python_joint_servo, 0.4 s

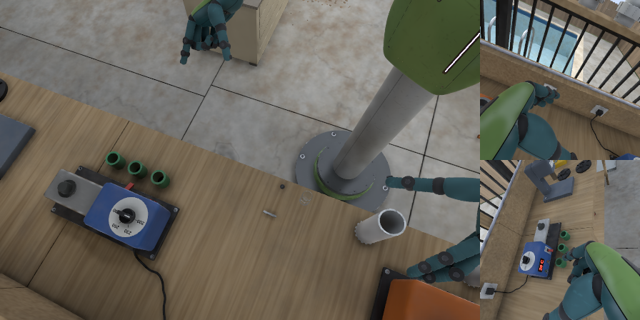R joints 54 57 -24 127 52 -92 136, 550 -259 369, 64 63 -44, 48 -78 -41, 71, tips 15 -12 123, 15 105 124, 6 44 80, -10 40 72, -21 37 69. L joints 96 57 -63 128 52 -95 138, 541 205 445, 68 -49 -55, -56 -83 5, 96, tips 15 12 123, 21 -106 124, 4 -106 125, -13 -107 122, -28 -104 102. Camera 730 134 855, -18 -32 -93, -78 62 -7
right.servo_j([0.948, 0.989, -0.425, 2.208, 0.907, -1.612, 2.377])
right.gripper.move(0.071)
right.move_thumb(0.015, -0.012, 0.123)
right.move_index(0.015, 0.105, 0.124)
right.move_middle(0.006, 0.044, 0.080)
right.move_ring(-0.010, 0.040, 0.072)
right.move_little(-0.021, 0.037, 0.069)
left.servo_j([1.671, 0.991, -1.097, 2.230, 0.899, -1.654, 2.402])
left.gripper.move(0.096)
left.move_thumb(0.015, 0.012, 0.123)
left.move_index(0.021, -0.106, 0.124)
left.move_middle(0.004, -0.106, 0.125)
left.move_ring(-0.013, -0.107, 0.122)
left.move_little(-0.028, -0.104, 0.102)

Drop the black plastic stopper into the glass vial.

right.servo_j([0.957, 0.979, -0.438, 2.213, 0.900, -1.618, 2.368])
right.gripper.move(0.061)
right.move_thumb(0.015, -0.004, 0.124)
right.move_index(0.015, 0.097, 0.125)
right.move_middle(0.006, 0.043, 0.075)
right.move_ring(-0.010, 0.040, 0.066)
right.move_little(-0.021, 0.039, 0.060)
